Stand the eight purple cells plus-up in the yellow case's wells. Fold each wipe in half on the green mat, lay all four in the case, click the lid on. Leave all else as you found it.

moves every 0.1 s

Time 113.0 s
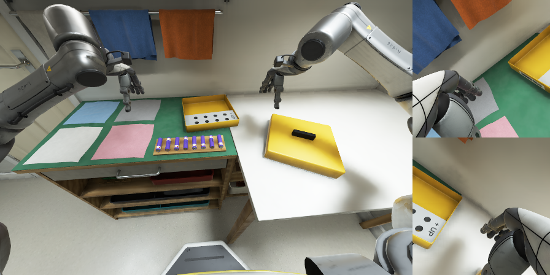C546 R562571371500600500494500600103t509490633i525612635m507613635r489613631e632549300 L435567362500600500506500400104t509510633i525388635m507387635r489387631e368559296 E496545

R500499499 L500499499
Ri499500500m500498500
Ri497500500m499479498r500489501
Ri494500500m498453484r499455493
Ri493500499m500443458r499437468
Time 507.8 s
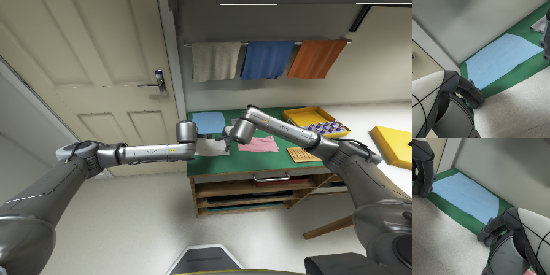C546 R525638369494600507498493600062t512513634i525592636m506592635r488592631e612591309 L485638371503600508509507401068t512492633i525407635m507409635r488408631e402592310 E496545

R499501495t499493500m500502500r500502500 L499500495i500501500m500498500
R499501495t499493500i500502500m500502500r500502500 L499500495501500500500t499507500i500499501m500497500r500497500
R499501495t499492500m500502500r500502500 L499501495
R499501495501500500500t499491500i500502500m500502500r500502500 L499501495t499505499i500498500m500497500r500497500
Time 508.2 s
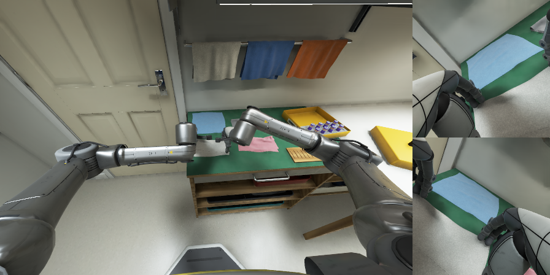C546 R525638368494600507498492600068t512509634i525593636m506593635r488594631e612591309 L484638370503600508510508401073t511495634i525406636m507406635r488405631e401592310 E496545

R499501495t499491499i500502500m500503500r500502500 L500501495
R499501495t499492499 L500500496r500499500
L500500497i500499500
L500500498501500500500t500503500
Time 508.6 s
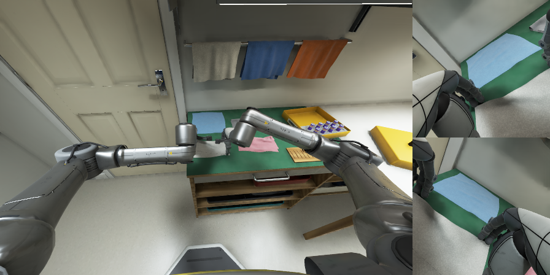C546 R525638366494599508498492600076t511503633i525595636m506596635r488596631e612591308 L484638369503600508509508401077t511497633i525405635m507404635r488404631e401593310 E496545

R500500499t500499500m500499500r500499500 Lt500497501i500503500m499501500r500503500
Rt500509501i500497500m500497500r500496500 Lt500490501i500506500m499503500r500506500
Rt501516501i499493500m500496500r500495500 Lt501484500i500509500m500505500r500506500
R500500500501500500500t501519500i499492500m500495500r500496500 Lt501485500r500505500
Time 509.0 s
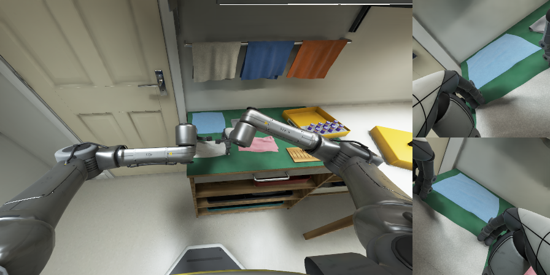C546 R525637366494599508498492600065t512510634i524590636m506593635r488592631e612591309 L485638369503600509509508401061t512487634i525412635m507408635r488410631e401593310 E496545

Rt501513500i500495500r500496500 Lt500491500i500505500m500504500r500505500
Rt500507499i500496500m500494500r500494500 Lt500496500i500504500m500506500r500507500
Rt500503499i500496499m500494499r500492500 Lt500497500r500507500
Rt500501500m500495500r500492500 Li500502500m500504500r500506500
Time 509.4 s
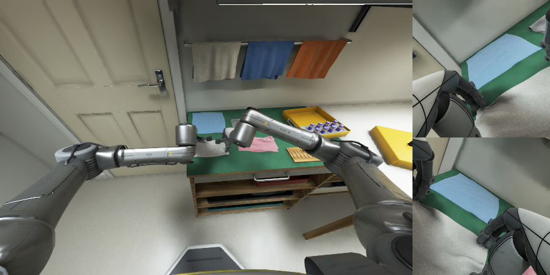C546 R525638367494599508498492600048t514520634i524584635m506585635r488584631e612591308 L485638369503600508509508401053t513485634i525417635m507414635r488418631e401593310 E496545

Ri500498500m500496500r500493500 Lr500504500
Lt500498500i500501500m500502500r500503500
Ri501499500m500498500r500497500 Li500501500r500502500
Ri501498500m500498500r500498500 L499500500r500502500
Rr500498500 L499497501i500501500m500501500
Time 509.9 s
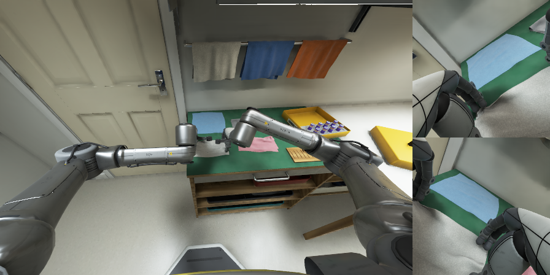C546 R525638367494599508498492600046t514520634i525582635m506582635r488578631e612591308 L485638369503600509509508401052t513485634i525418635m507416635r489422631e401593310 E496545

L499494502
Rm500499500r500498500 L500492504502500500500i500501500m500502500r500501500e501492504
L500492506i500497500m500498500r500492500e501492504
L499494509503500501500t500503499i500493500m500494500r500488500
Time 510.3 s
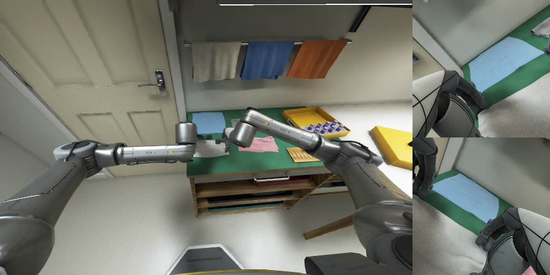C546 R525638367494599508498492600045t514520634i525581635m506580635r489575631e612591308 L484636371503599510509510401049t513483634i525418635m506417635r489421631e401591311 E496545

Ri500499500 L499496511504500501500t499507499i500490500m500491500r500486500
L500498512504501500500t498510500i500489500m500490500r500488500
L500500510503500500500m500493500
Rt500501500m500499500 L499502506503500500500m500496500
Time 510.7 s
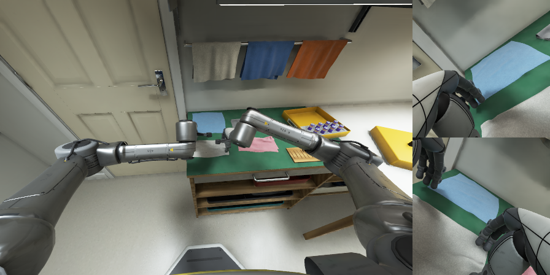C546 R525638367494599508498492600044t514520634i525580635m506580635r489575631e612591308 L484635376502599515509514401071t511493634i525405635m507406635r488404632e402591311 E496545

L499504502
L499506500
Rr500499500 L500505499500500500500
L500503496
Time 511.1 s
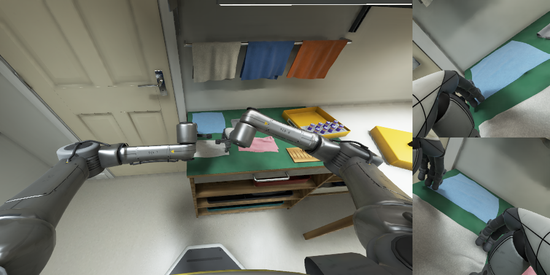C546 R525638367494599508498492600043t514520634i525580635m506579635r489575631e612591308 L484637377502599516509516402073t511494634i525404635m507405635r488404631e402592311 E496545

L499502494
L499501493
L499501493t500502499
L499501492t500503499
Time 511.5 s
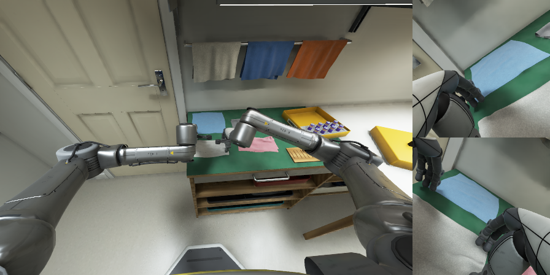C546 R525638367494599508498492600043t514520634i525580635m506579635r489574631e612591308 L484637375502599516509516402070t512491634i525404635m507405635r488404631e401593310 E496545

L499501492t499504499
L500501492
L500501493t499504500
L499501493
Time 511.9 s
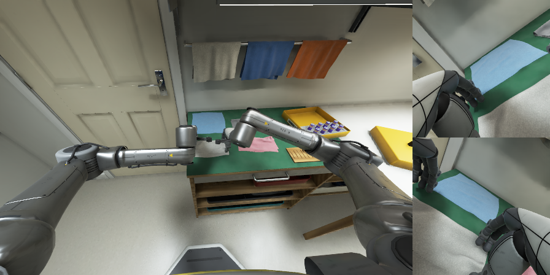C546 R525638367494599508498492600043t514520634i525580635m506579635r489574631e612591308 L484637372502599516509516402071t512492633i525404635m507405635r488404631e401593309 E496545

L499501493t499505500
L499501492
L499501493t499505500e499499500
Rt500497500i500504500m500505500r500510500 L500501495
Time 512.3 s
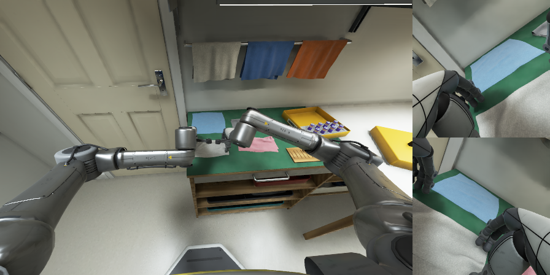C546 R525638367494599508498492600043t514520634i525580635m506579635r489574631e612591308 L484637370502599516509516402072t511493634i525404635m507405635r488404631e400594309 E496545

Rt499493500i500507500m500508500r500512500 L500501497
Rt498488499i500510500m500511500r500513500
Rt497483499i500510500m500511500r500512500
Rt497483499i500508500m500508500r500510500 Lt499505500
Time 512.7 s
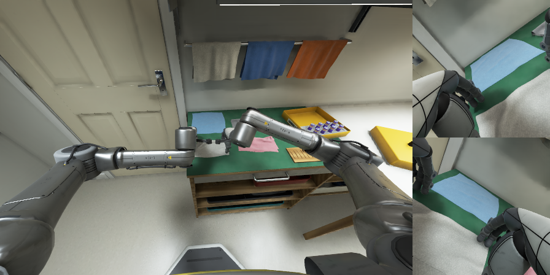C546 R525638367494599508498491600063t512511633i525591635m506591635r488590632e612591308 L484637369502599516509516402073t511494634i525404635m507405635r488404631e400593309 E496545

Rt498486499
hold
Rt499496500
Rt500499500
Lt499504500
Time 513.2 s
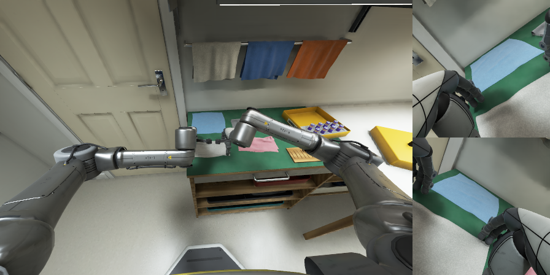C546 R525638367494599508498492600078t510500633i525595635m506595635r488596631e612591308 L484637369502599516509515402073t511494634i525404635m507405635r488404631e400593309 E496545

R499495498t500501500 L500496498
R499489499t500502501 L500491498
R500484501t501504501e499496503 L499486500t500501500
R500483503t501505500 L499485504500500500500t501497500
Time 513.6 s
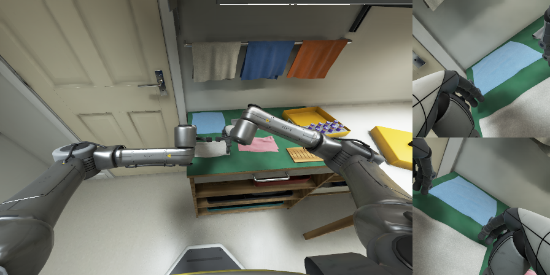C546 R525633367493599509498491600076t511503634i525595635m506595635r488596631e612590309 L484633369502599516509516402077t511498634i525404635m507405635r488404631e400592309 E496545

R499486515499500500500t501504500 L499488515498500500500t501496500
R498491529498500500500 L499491527496500500500
R498495539497500500500 L499494536494500499500e511484512
R499496542 L499496539494500499500e513484513
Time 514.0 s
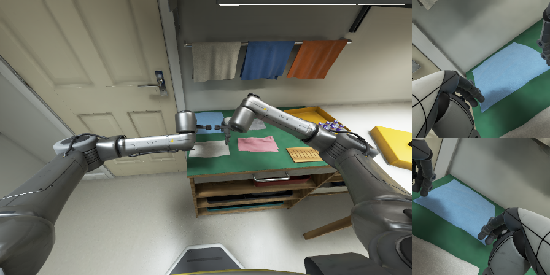C546 R525631379494600505498495600073t511506634i525595635m506595635r488596631e609587313 L484631381502600509509509401073t511494634i525404635m507405635r488404631e402587313 E496545

R499496542499500500500 L499496539495500499500e516486513
R498497540499500500500 L499498537496500499500e517489511
R498499537499500500500 L499501533
R498503532 L499504529
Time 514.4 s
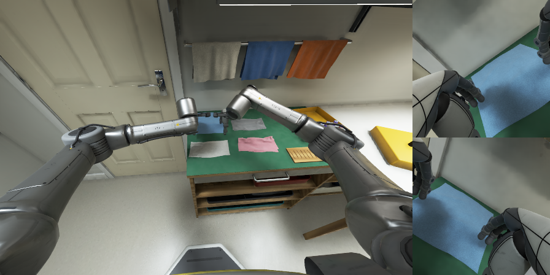C546 R524630396494600502498498600073t511506634i525595635m506595635r488596631e601584318 L484631396503600503509503400073t511494634i525404635m507405635r488404631e409582318 E496545

R499506528 L498506526
R499506527e482504507 L499506525501500500500
R499507523e483505506 L499507519
R499508519e485505505 L500508512
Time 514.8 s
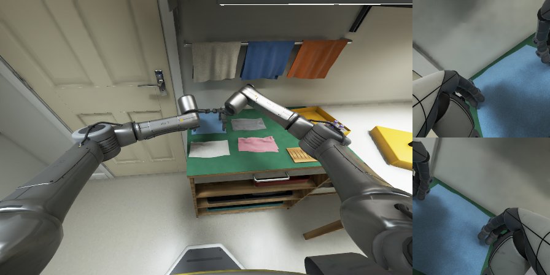C546 R524634406494600502498498600073t511506634i525595635m506595635r488596631e595584321 L483634405503600503509503400073t511494634i525404635m507405635r488404631e415582319 E496545

R499508511 L499508506
R499506504 L499506502
R500506500 L500506499
R500506499 L500506498
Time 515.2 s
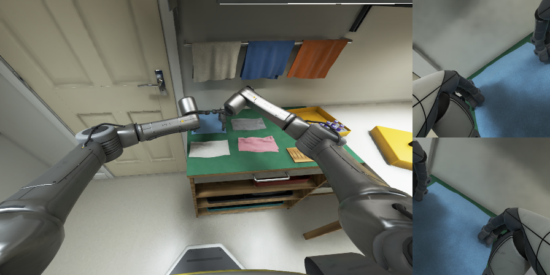C546 R524637409494600503498497600073t511506634i525595635m506595635r488596631e592585322 L483637407503600504509503400073t511494634i525404635m507405635r488404631e416583319 E496545

R500506499 L499506499
R499506499 L499506499
hold
R500501499
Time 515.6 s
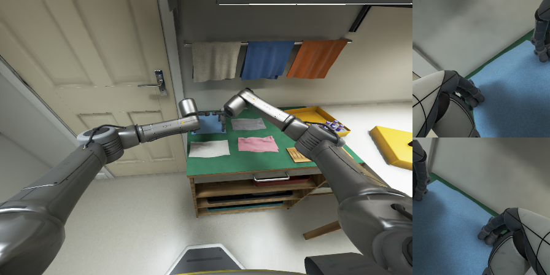C546 R524638409494600503498497600072t511507634i525595635m506595635r488596631e592586322 L483638407503600504509503400073t511494634i525404635m507405635r488404631e417584319 E496545

hold
hold
Rt500502500i500499500r500497500 Lt500498500i500503500m500502500r500503500
Rt500507500i500496500m500498500r500494500 Lt500493500i500504500r500506500
Rt500502500i500499500m500499500r500499500 Lt500499500i500501500m500501500r500501500
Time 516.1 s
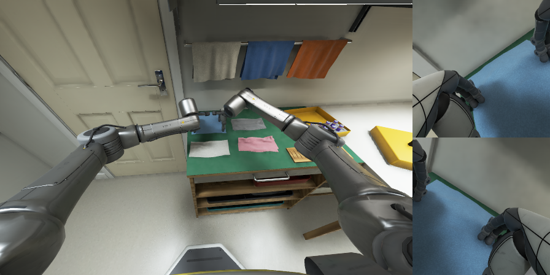C546 R524638409494600503498497600070t511507634i525593635m506594635r488592631e592586322 L483638407503600503509503400070t511493634i525407635m507406635r489408631e417584320 E496545

Rt500506500i500498500m500498500r500499500 Lt500495500i500502500m500502500r500501500
Rt501515500i499493500m500496500r500496500 Lt501486500i500507500m500504500r500504500
Rt501504500i500497500m500498500r500498500 Lt500497500i500502500m500503500r500502500
Rt500508500i500497500m500498500r500498500 Lt500493500i500502500r500502500
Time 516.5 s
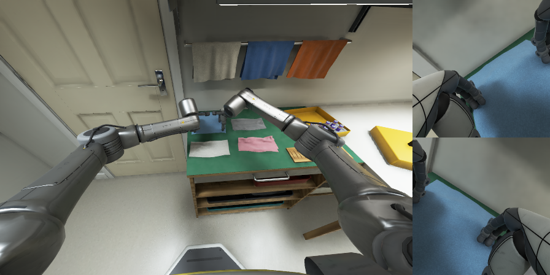C546 R524638409494600503498497600062t512512634i525589635m506592635r489590632e592586323 L483638407503600503509503400065t512492634i525411635m507409635r489410631e417584320 E496545

Rt500499500i500502500r500501500 Lt500497500i500498500r500499500
Rt500501500i500499500r500499500 Lt500498500i500501500m500502500r500501500
Rr500498500 Lt501494500m500503500r500502500
Rt500508500i500495500m500498500r500495500 Lt500492500i500504500m500502500r500505500
Rt500502500i500499500m500499500r500499500 Lt500498500i500501500r500501500
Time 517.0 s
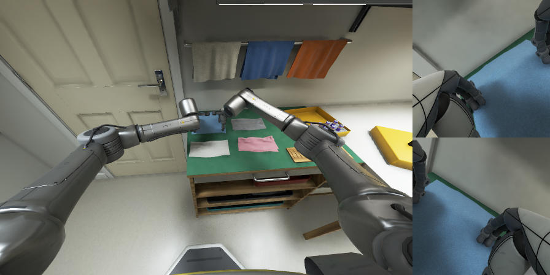C546 R524638409494600502498497600060t512512634i525586635m506590635r489587632e592586323 L483638407503600503509503400063t512492634i525413635m506412635r489413632e417584320 E496545

Rt500504500i500499500r500499500 Lt500493500i500503500m500502500r500501500
Rt501513499i500494499m500497500r500497500 Lt501480499i499509499m500506499r500504500
Rt501503500i500499500r500499500 Lt502468496i499515498m500509498r500505500
Rt500502500i500499500m500499500r500498500 Lt503462493i499517497m500510498r500506500
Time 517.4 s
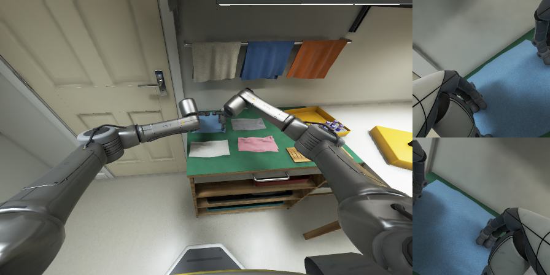C546 R524638409494600503498497600054t513515634i525584635m506587635r489585632e592586323 L483639407503600503509503400032t515471632i524425634m506419634r489417632e417584320 E496545

Rt500509500i500495500m500497500r500496500 Lt502474494i500513498m500511499r500507500
Rt500503500i500498500r500498500 L500500500t497518503i501489502m500497502r500499500
Rt500501500m500499500r500499500 Lt495525506m500493502
R500502499t501513499i500495500m500497500r500497500 Lt496520504m500491502
